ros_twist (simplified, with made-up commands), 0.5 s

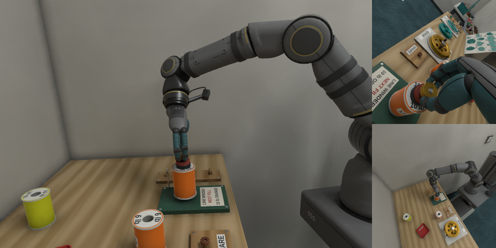R 469 -126 131, 0 0 -100, 20 98 0, 22, tips 12 22 104, 20 56 105, 5 56 105. Base. Camera 520 452 366, -11 -96 -27, -99 13 -6

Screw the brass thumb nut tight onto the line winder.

twist: {linear: {x: -0.001, y: 0.000, z: -0.001}, angular: {x: -0.02, y: 0.02, z: -1.94}}
gripper: {position: 0.007}
thumb: {thumb_x: -0.002, thumb_y: -0.031, thumb_z: 0.014}
index: {index_x: 0.002, index_y: 0.015, index_z: 0.006}
middle: {middle_x: 0.001, middle_y: 0.014, middle_z: 0.008}
cmd_vel: {linear: {x: 0.000, y: 0.000}, angular: {z: 0.000}}
